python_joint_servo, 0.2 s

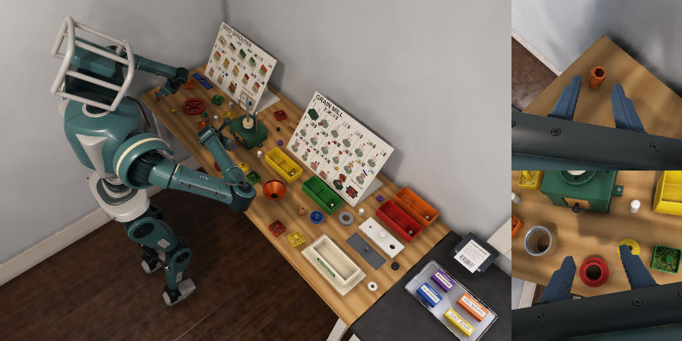R joints 61 47 -83 129 -144 73 61, 426 -105 145, 52 22 -83, 39 -92 0, 58. L joints 68 50 -97 80 -120 105 155, 411 448 65, -35 61 -71, 87 50 0, 40. Torso joints 492. Base. Camera -151 -1021 1371, 38 47 -79, 78 -63 0
right.servo_j([1.065, 0.828, -1.443, 2.246, -2.506, 1.267, 1.064])
right.gripper.move(0.058)
left.servo_j([1.193, 0.870, -1.696, 1.396, -2.087, 1.835, 2.712])
left.gripper.move(0.040)
torso.move(0.492)
base.move(0.000, 0.000, 0.000)

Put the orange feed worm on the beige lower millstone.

right.servo_j([1.064, 0.829, -1.443, 2.245, -2.506, 1.266, 1.063])
left.servo_j([1.162, 0.885, -1.711, 1.379, -2.110, 1.789, 2.697])
